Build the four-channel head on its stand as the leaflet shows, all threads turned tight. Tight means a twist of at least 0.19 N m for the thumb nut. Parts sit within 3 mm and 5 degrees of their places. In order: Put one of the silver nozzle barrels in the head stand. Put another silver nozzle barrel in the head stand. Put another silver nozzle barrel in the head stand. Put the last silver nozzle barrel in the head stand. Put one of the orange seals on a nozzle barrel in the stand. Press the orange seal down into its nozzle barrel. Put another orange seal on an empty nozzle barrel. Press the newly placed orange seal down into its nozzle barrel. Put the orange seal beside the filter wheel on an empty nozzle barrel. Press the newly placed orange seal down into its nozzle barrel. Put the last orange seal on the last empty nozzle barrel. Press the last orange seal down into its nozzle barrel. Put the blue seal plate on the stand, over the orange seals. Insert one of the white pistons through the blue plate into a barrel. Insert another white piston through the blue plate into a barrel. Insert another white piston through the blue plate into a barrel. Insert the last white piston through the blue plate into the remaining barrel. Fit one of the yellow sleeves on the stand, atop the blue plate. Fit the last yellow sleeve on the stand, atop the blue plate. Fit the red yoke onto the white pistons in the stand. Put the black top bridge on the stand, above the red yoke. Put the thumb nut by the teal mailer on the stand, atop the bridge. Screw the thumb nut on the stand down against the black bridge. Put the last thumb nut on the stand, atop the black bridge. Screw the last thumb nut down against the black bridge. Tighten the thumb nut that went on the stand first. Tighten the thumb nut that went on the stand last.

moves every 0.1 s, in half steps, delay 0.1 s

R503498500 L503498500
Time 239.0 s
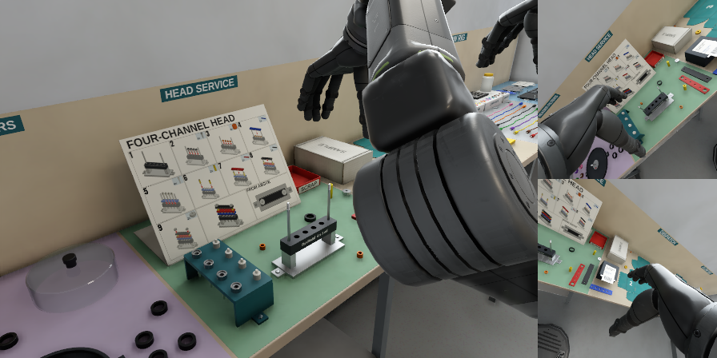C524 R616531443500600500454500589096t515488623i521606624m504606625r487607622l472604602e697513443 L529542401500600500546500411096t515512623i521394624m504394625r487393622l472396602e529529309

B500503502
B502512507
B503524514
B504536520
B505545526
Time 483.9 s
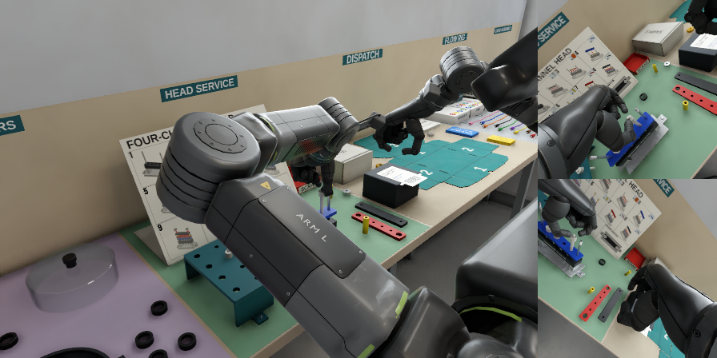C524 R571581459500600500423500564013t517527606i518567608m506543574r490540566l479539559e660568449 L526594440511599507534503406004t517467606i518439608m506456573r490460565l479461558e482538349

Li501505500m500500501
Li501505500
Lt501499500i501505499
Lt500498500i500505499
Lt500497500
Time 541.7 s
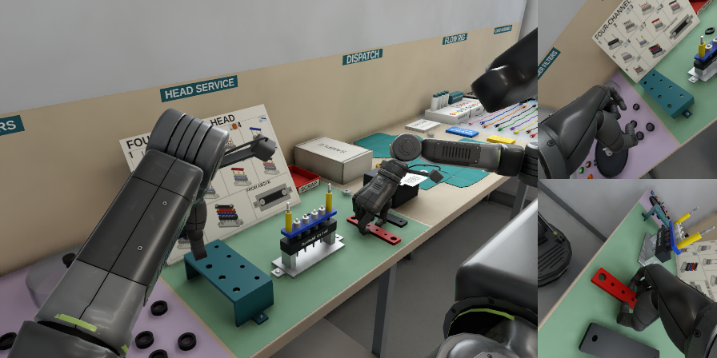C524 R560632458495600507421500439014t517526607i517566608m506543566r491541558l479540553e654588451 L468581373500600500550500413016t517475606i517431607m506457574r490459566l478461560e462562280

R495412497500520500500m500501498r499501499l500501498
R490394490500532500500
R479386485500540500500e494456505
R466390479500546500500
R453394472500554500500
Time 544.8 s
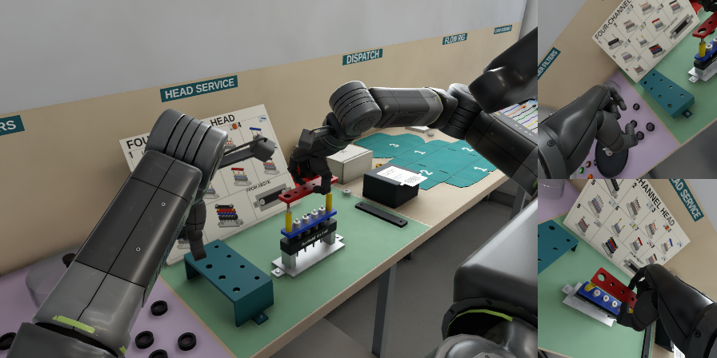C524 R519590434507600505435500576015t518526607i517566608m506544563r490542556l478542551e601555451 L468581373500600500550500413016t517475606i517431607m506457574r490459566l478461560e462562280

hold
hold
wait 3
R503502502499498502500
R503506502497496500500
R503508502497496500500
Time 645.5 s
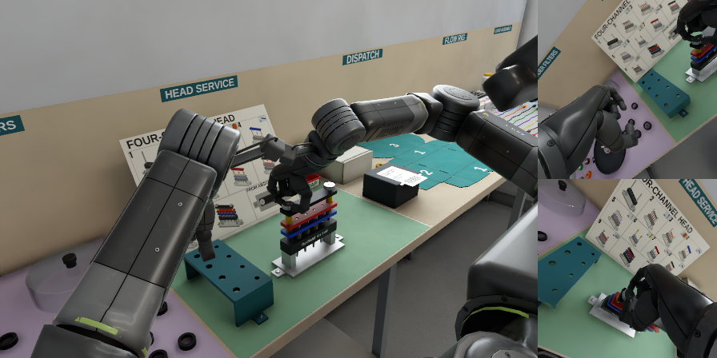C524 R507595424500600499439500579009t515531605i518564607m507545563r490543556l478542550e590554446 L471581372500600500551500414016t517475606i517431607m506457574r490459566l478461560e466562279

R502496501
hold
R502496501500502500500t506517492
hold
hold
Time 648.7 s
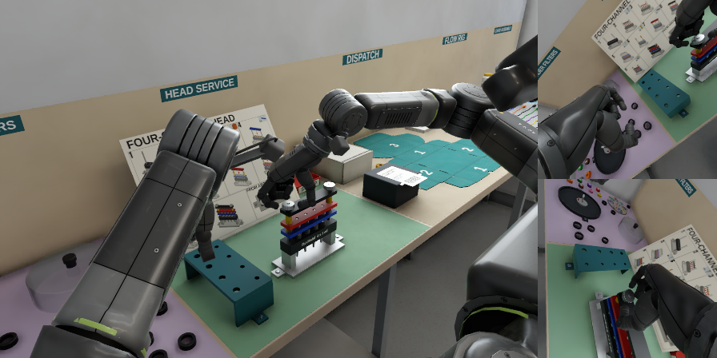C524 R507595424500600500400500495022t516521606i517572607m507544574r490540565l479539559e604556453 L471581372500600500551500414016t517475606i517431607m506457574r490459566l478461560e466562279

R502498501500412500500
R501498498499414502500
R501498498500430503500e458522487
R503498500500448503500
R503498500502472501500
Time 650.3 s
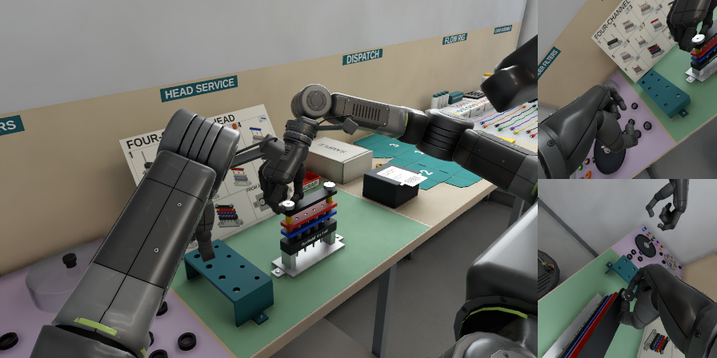C524 R506595424500600500437500423010t517529606i518565607m507544572r490540564l479539558e594567451 L471581372500600500551500414016t517475606i517431607m506457574r490459566l478461560e466562280

Rt501518492i503484492m500500497r500500497l501501497
Ri503483492m500500497
Rt501517492m500500497r500500497l500500498
Rm500500497r500501497l500500498
hold
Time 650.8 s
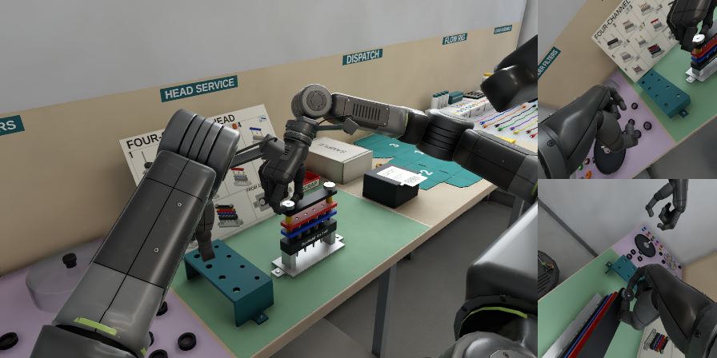C524 R506595424499600500436499423009t518530606i520565607m507544568r490540560l479539554e594567451 L471581372500600500551500414016t517475606i517431607m506457574r490459566l478461560e466562279

R503498500500518500500m500500497r500501498l500501498
R504498501501552498500
R504498501500580500500m500501497r500501498e553468516
R504498501500592500500t503516492i500485492l500501499
R504496501499576502500
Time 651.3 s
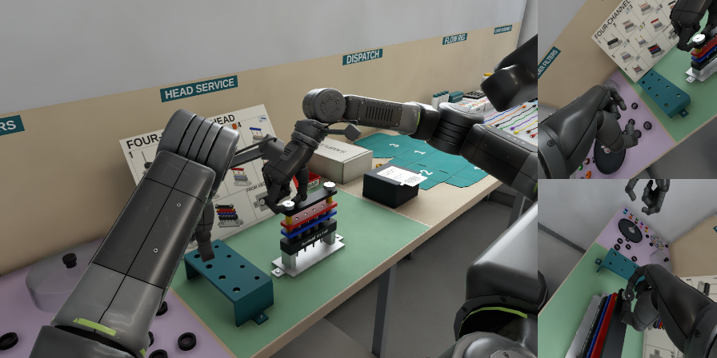C524 R507595424500600500413500451008t514531606i520564607m507544563r490542557l479540552e599565453 L471581372500600500551500414016t517475606i517431607m506457574r490459566l478461560e466562279

R503496500499540502500t506517492i501484492r499501499l500501499
R502496501499514502500
hold
Rt507518491r500501500
R502496501500506500500
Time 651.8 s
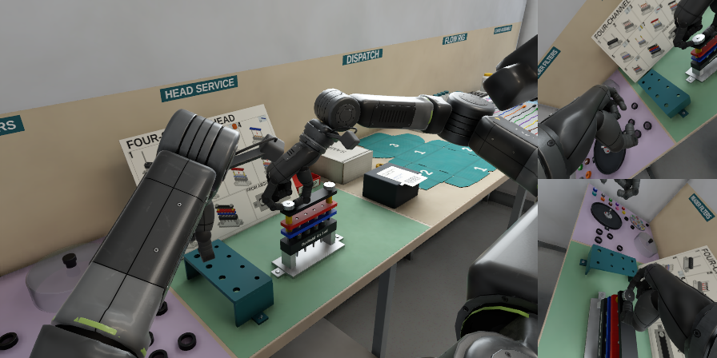C524 R507595424500600500403499475009t514530606i518564607m507545563r490543556l478542551e604560454 L471581372500600500551500414016t517475606i517431607m506457574r490459566l478461560e466562279

R503498502500530500500
R504498501500554500500
R503496500500546500500e505468494
R503496500500524500500
hold
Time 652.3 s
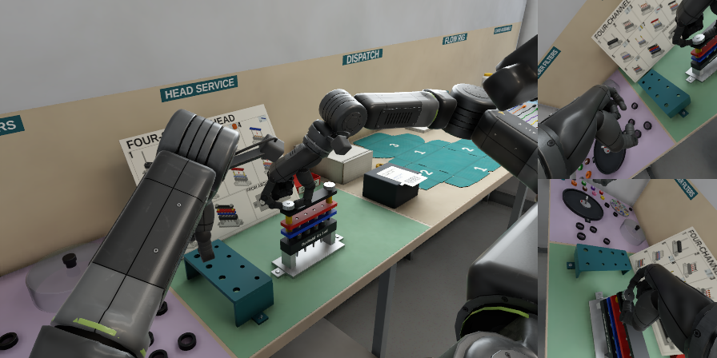C524 R507595424500600500400500501009t515530606i518564607m507545563r490543556l478542551e605555453 L471581372500600500551500414016t517475606i517431607m506457574r490459566l478461560e466562279

hold
hold
R502498497500528500500
R502498497500550500500
R502496497500544500500
hold
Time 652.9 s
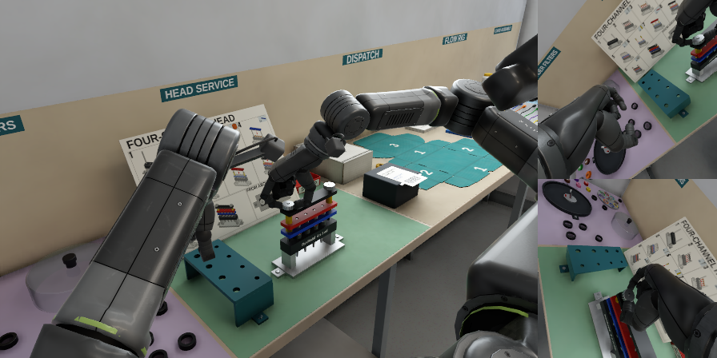C524 R507595424500600500402500518009t514530606i518564607m507545563r490543556l478542551e604552452 L471581372500600500551500414016t517475606i517431607m506457574r490459566l478461560e466562279

hold
Rt509518491i502485492
hold
R501498498500516500500
R502498497500542500500e480474483
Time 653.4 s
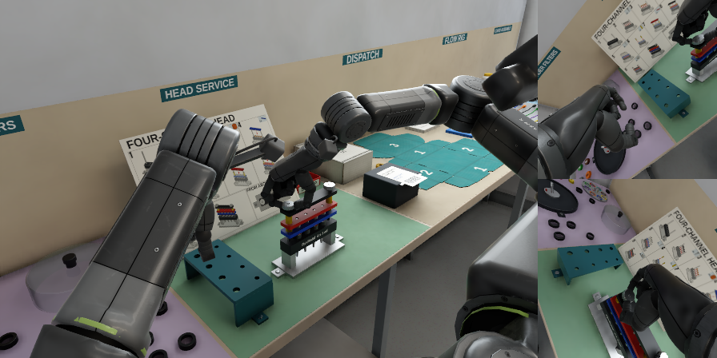C524 R507595424500600500404500526009t516530606i518564607m507545563r490543556l478542551e603551451 L471581372500600500551500414016t517475606i517431607m506457574r490459566l478461560e466562279

R501496496500548500500
hold
R500496497502510501500
hold
hold
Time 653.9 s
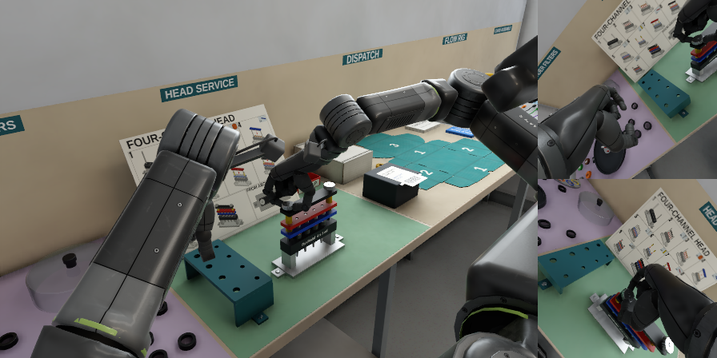C524 R507595424499600500413500549009t518530606i518564607m507545563r490543556l478542551e600547449 L471581372500600500551500414016t517475606i517431607m506457574r490459566l478461560e466562280

hold
hold
R501496496498524499500
R500496497498546499500
R498498496501560498500e456468466
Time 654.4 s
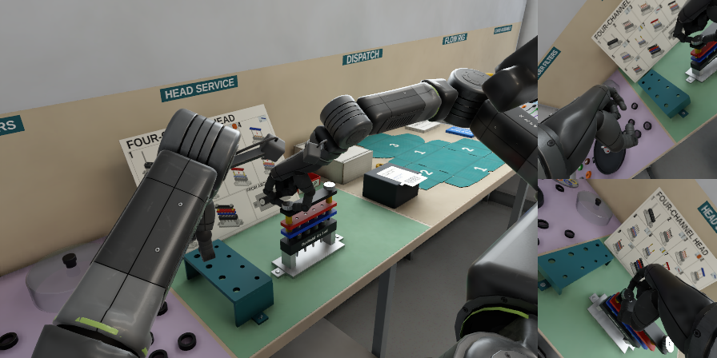C524 R507595424499600500415500553009t518530606i518564607m507545563r490543556l478542551e600547448 L471581372500600500551500414016t517475606i517431607m506457574r490459566l478461560e466562280

R500496497503558500500
R500496497502540501500
R500498500500518500500
hold
hold
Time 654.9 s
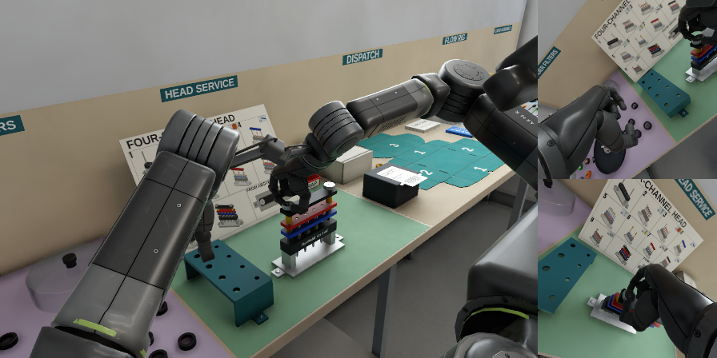C524 R507595424499600500440499580009t515530606i518564607m507545563r490543556l478542551e593542443 L471581372500600500551500414016t517475606i517431607m506457574r490459566l478461560e466562279

R500498500500524500500
R500498500500544500500
R500498500500556500500
R505496504500554497500
R509496504500538497500t501516493i503484492
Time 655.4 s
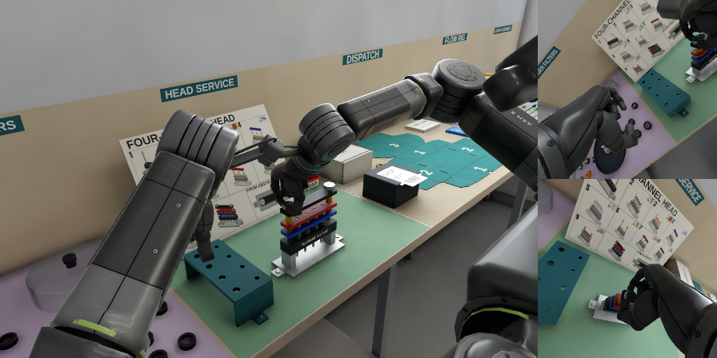C524 R506596423499600500458500591005t521533605i518562606m507545563r490543556l478542551e587541439 L470581372500600500551500414016t517475606i517431607m506457574r490459566l478461560e466562279

hold
Rt497510496i502487494
Rt496506497i499490495
Rt495502499i498493497
R515498503t498502499i500496498
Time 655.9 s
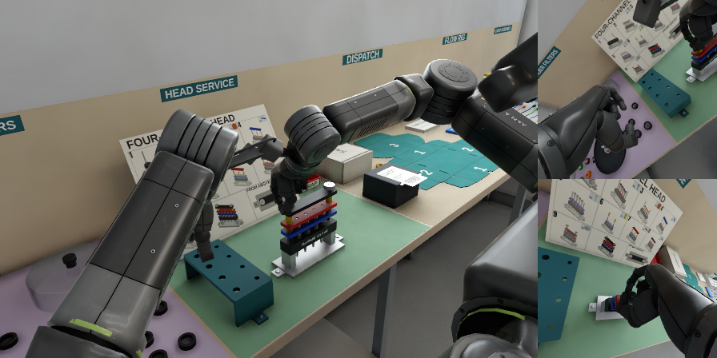C524 R505595423500600500474500596000t525539605i520558607m507545563r490543556l478542551e583541436 L470581372500600500551500414016t517475606i517431607m506457574r490459566l478461560e466562280

R522498504t502502499i503499499
Rt502501500i503500499
Rt500500499i501500499
Rt498499501i500500499
R512500504t498498500i500501499
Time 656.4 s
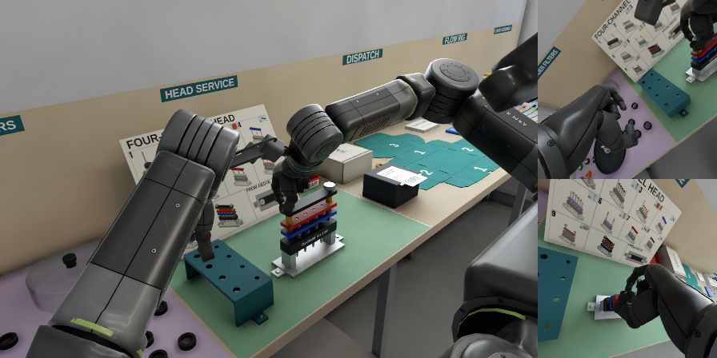C524 R506595424500600500474500597002t528536606i522562608m507545563r490543556l478542551e584540437 L471581372500600500551500414016t517475606i517431607m506457574r490459566l478461560e466562280

Rt496490500i499508499m500499504r500498503l500499503e501496498
Rt493485501i498512500m500499506r500499503
R509500501500492500500t491484500i495512500m500500507r500498506l501498506
R504500501500476500500t489490500i497505500m500500506r500500504
R500498500500456500500t494499500i497499500m499500505r500499503l500500503
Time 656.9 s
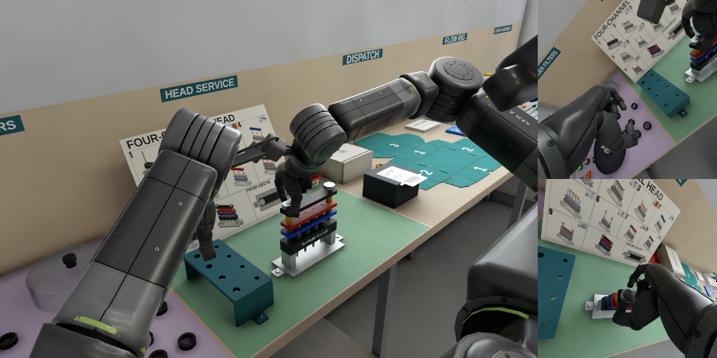C524 R508595424500600500473500596022t522522607i520573607m507544568r490542560l478540554e585540437 L471581372500600500551500414016t517475606i517431607m506457574r490459566l478461560e466562280

R500498500499436502500r500500502l500500502
R502498501499422502500m500500502r500500502e555516540
R503498502500416500500r500500502
R502496501500414500500m500500501r500500502l501500501
R501498498500414500500
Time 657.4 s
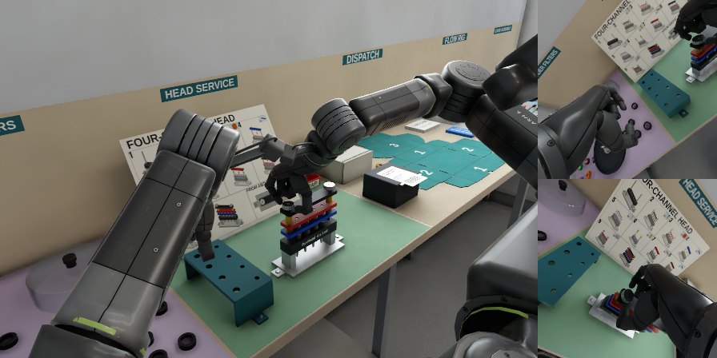C524 R507595424500600500427500568022t516521607i517572607m506544574r490541564l478539558e596543445 L471581372500600500551500414016t517475606i517431607m506457574r490459566l478461560e466562280

R500498500499414502500r500499501
R502498501499414502500r500499501l500500501
R502498501499414502500e518546520
R502498501502414501500
R502498501502414501500
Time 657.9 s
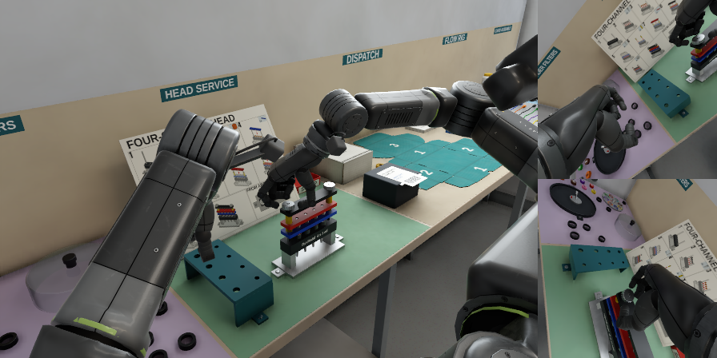C524 R507595424501600499400501501022t516521607i517572607m506544574r490540566l479539560e605555453 L471581372500600500551500414016t517475606i517431607m506457574r490459566l478461560e466562279

R502498501502414501500
R502498501500424500500
R501498498500442500500
R503498500500464500500
R503498500
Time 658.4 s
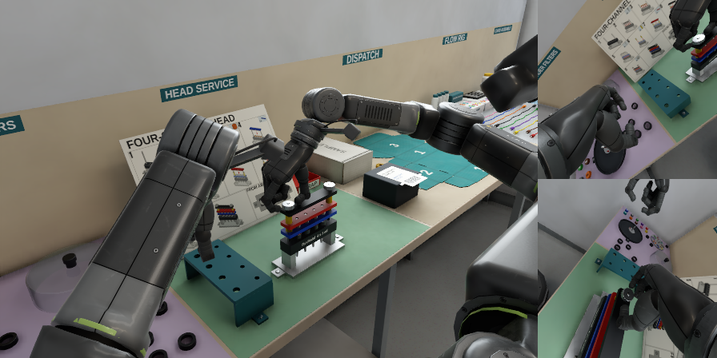C524 R506595425500600500420500441022t516521607i517572607m506544574r490540566l479539560e598565453 L471581372500600500551500414016t517475606i517431607m506457574r490459566l478461560e466562279

hold
hold
Rt501503500i500498500
Rt501509500i501492501
Rt501510500i501493500
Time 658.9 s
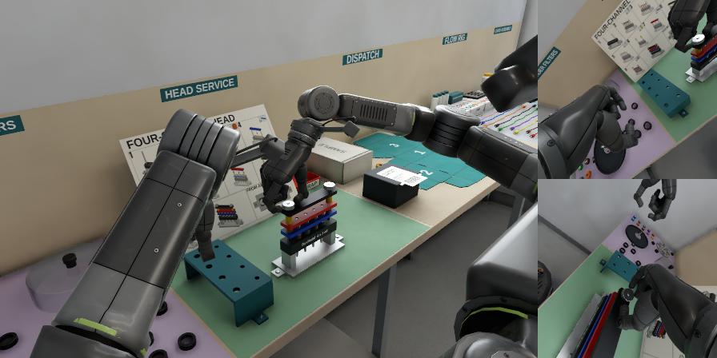C524 R506595425500600500424500435020t517522607i517571607m506544574r490540566l479539560e597566452 L471581372500600500551500414016t517475606i517431607m506457574r490459566l478461560e466562280

Rt500504498i500496498m500500499r500500499l500500499
Rt501508496i502491495m500500497r500500497l500500497
Rt502514493i503485492l501500497
Rt502515494m500500497r500500497
Rt502517492i503484492m500500497r500500497l501501498
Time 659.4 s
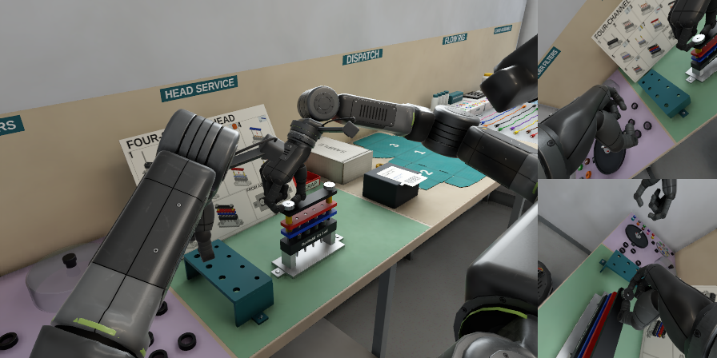C524 R506595425500600500424500435010t518530605i518565606m506544571r490540563l479539557e597566452 L471581372500600500551500414016t517475606i517431607m506457574r490459566l478461560e466562280

Rt502517492i503483492m500500497l501500498
Rm500500497r500500497l500500498
R504498498499498502500t501517492i503482491m500500497r500500497l500500498
R504498498
Rm500500497r500501497l500501498
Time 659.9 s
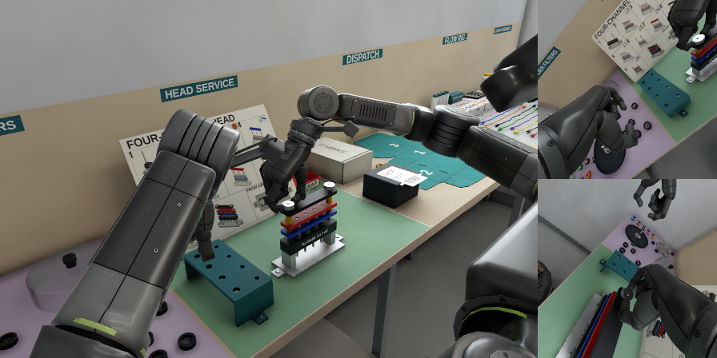C524 R506595425500600500424500435009t518531606i519565607m506544567r490540559l479540554e597566452 L471581372500600500551500414016t517475606i517431607m506457574r490459566l478461560e466562279

hold
R504498498502514501500t502515492i501484491m500500497l500501498e510490503
R505498496502542501500t502516492i501483491m500501498r499501499
R506498495499548502500t503517491l500501499
R506498495499530502500r500502499
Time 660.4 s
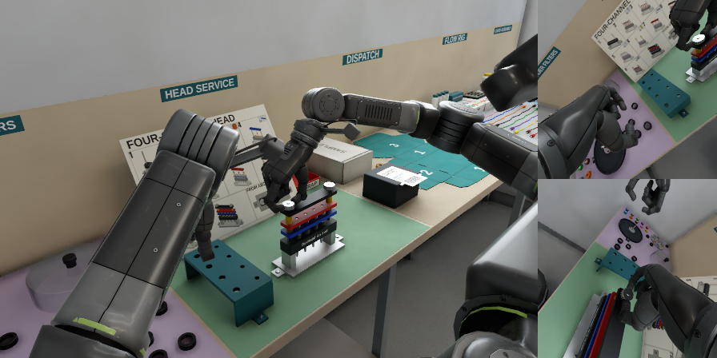C524 R507595425500600501414501448009t516530606i520565607m506544563r490541557l478541552e599564453 L471581372500600500551500414016t517475606i517431607m506457574r490459566l478461560e466562279

hold
hold
hold
R504498495500526500500e510482500
R504498495500550500500
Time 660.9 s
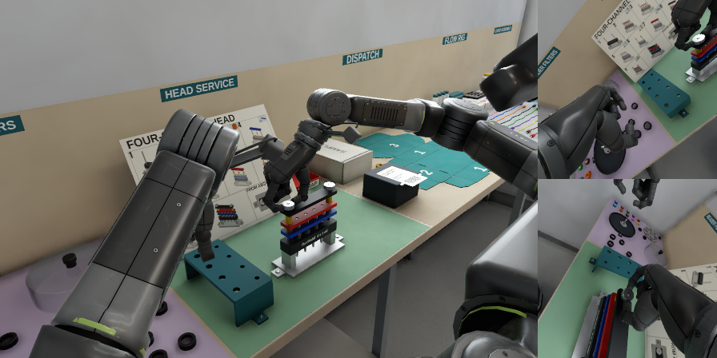C524 R507595425500600500410500456008t514531605i520564607m506545563r490543556l478542551e602563453 L471581372500600500551500414016t517475606i517431607m506457574r490459566l478461560e466562279

R504496495499542502500
R504496495499520502500t508517492
hold
hold
hold
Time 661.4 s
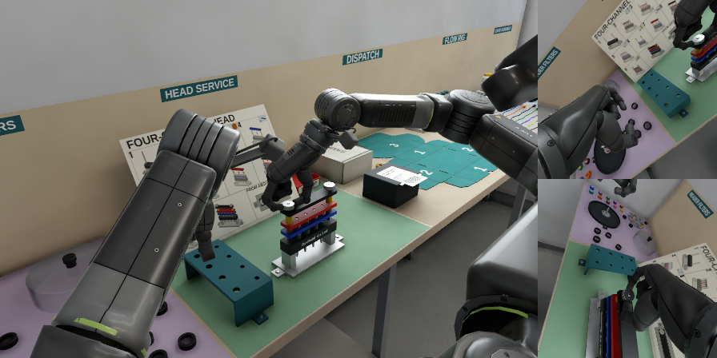C524 R507595424500600499402500478008t514531606i520564607m506545563r490543556l478542551e604559453 L471581372500600500551500414016t517475606i517431607m506457574r490459566l478461560e466562279

R503496500502528501500
R503496500502550501500
R503496500502542501500e501466491
R502496501500520500500t509518491
hold
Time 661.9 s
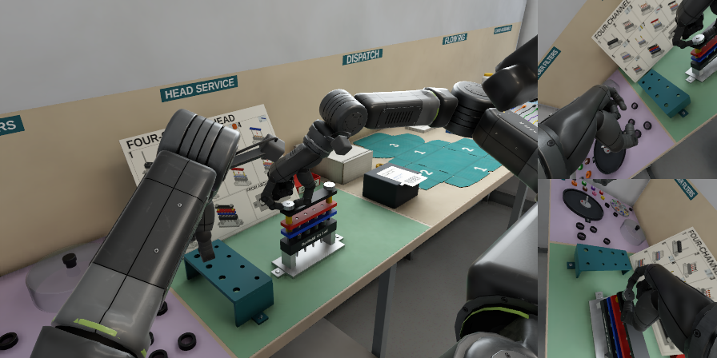C524 R507595424500600500400500501008t513531606i521564607m506545563r490543556l478542551e605554453 L471581372500600500551500414016t517475606i517431607m506457574r490459566l478461560e466562279

hold
hold
R502496501500528500500
R502496501500552500500
R502496494500544500500
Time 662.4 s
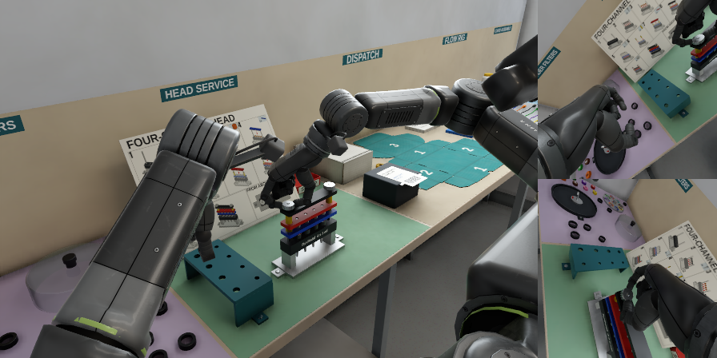C524 R507595425500600500401500512008t515531605i520563607m506545563r490543556l478542551e605553452 L471581372500600500551500414016t517475606i517431607m506457574r490459566l478461560e466562279

R501496491
hold
Rt508516492i501487493
hold
Rt504508497i500493497
R498496486t499500500i500499500
Rt499499500i500501500
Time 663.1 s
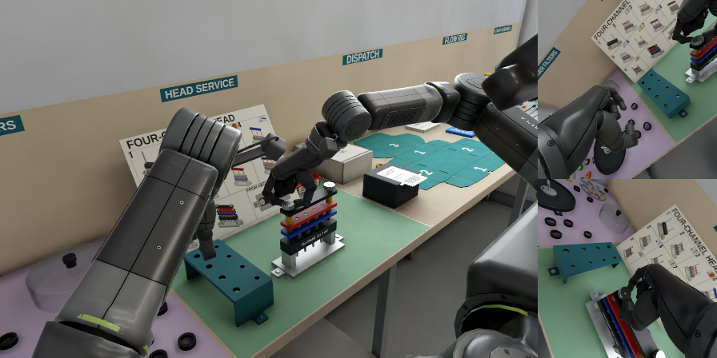C524 R508595426500600500404500527006t517532606i519562606m506545563r490543556l478542551e604550451 L471581372500600500551500414016t517475606i517431607m506457574r490459566l478461560e466562279

Rt501498501i501501500
Rt502498499i501501499
Rt502497500i501501499
Rt502491499i499507499m500499504r500500503l501498502
Rt503491499i498509500m500499506r500499504l501498503
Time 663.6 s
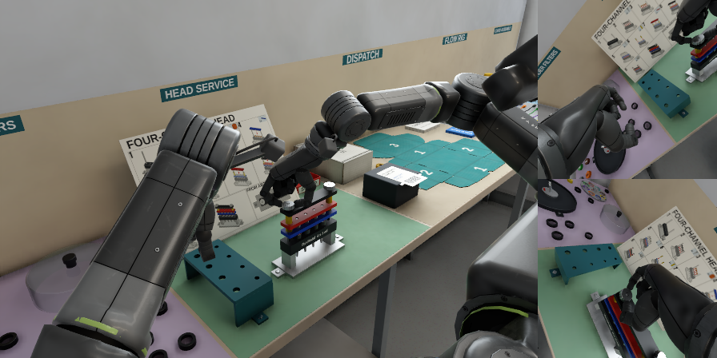C524 R507595425500600500404500526011t514529606i520565607m506545563r490543556l478542551e604550451 L471581372500600500551500414016t517475606i517431607m506457574r490459566l478461560e466562279

R501498498500492500500t502492500i497507501m500500506r500498507l500498505
R503498502500478500500t501498501i498502501m500500506l500499504
R503500502500458500500t500501501m500500505r499500504
R503498500500438500500m500499504r500500502l500500502
R501498498500426500500r500500502e497540510
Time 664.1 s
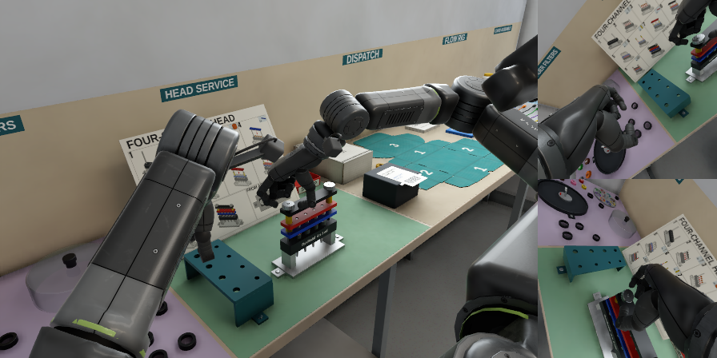C524 R507595425500600500401500512023t517520607i517573607m506544572r490541563l478539557e604552452 L471581372500600500551500414016t517475606i517431607m506457574r490459566l478461560e466562279

R501496498502422501500m500500501l500500502
R501498498502430501500r500500502
R501500498499446502500
R503498500499466502500l501500501
R503498500500484500500
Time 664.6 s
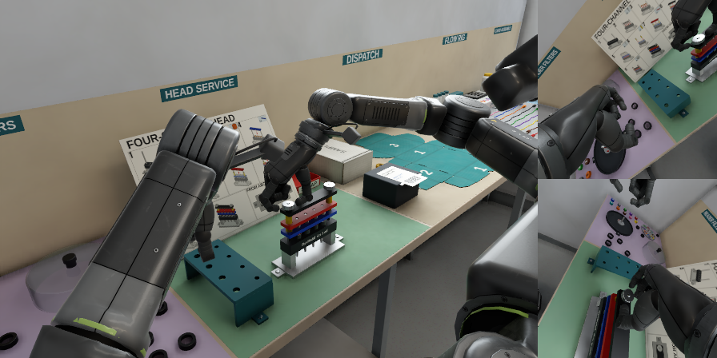C524 R506595424500600500411500455022t517522607i517573607m506544574r490541566l478539559e602562453 L471581372500600500551500414016t517475606i517431607m506457574r490459566l478461560e466562279

hold
hold
hold
Rt500503500i500497500r500499500
Rt501508500i501492500
